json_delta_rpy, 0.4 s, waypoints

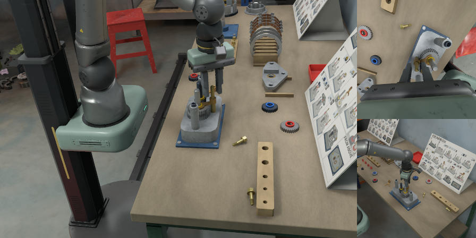R 427 -145 113, 0 0 -100, -88 -47 0, 26. Camera 550 -1071 638, -20 81 -55, 98 18 -9

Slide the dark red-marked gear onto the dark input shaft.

{"arm": {"position": {"x": -7.4, "y": 20.5, "z": 35.4}, "rotation": {"roll": -0.1, "pitch": -0.1, "yaw": 2.8}}}
